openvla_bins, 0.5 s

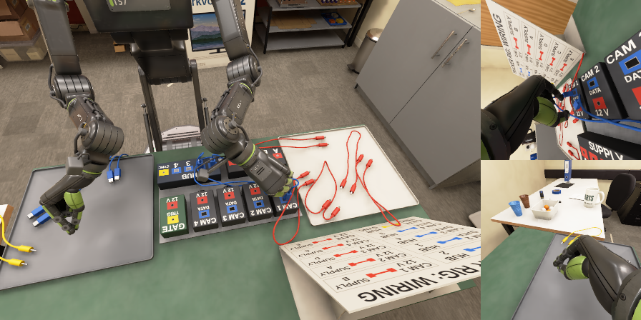R -383 154 515, 5 95 32, -98 11 -17, 0, tips 10 47 122, 22 48 125, 6 44 69, -10 41 62, -21 40 56. L 102 60 599, 49 15 86, -57 -70 44, 13, tips 15 -28 125, 15 -67 126, 6 -44 74, -10 -40 66, -22 -39 59. Base. Camera 625, 5 -56 -82

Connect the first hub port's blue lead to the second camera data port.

128 128 128 128 128 128 0 128 126 129 127 130 129 128 128 129 128 128 130 128 128 130 126 141 148 147 154 115 34 128 128 128 128 128 128 128 128 128 128 128 128 128 128 128 128 128 128
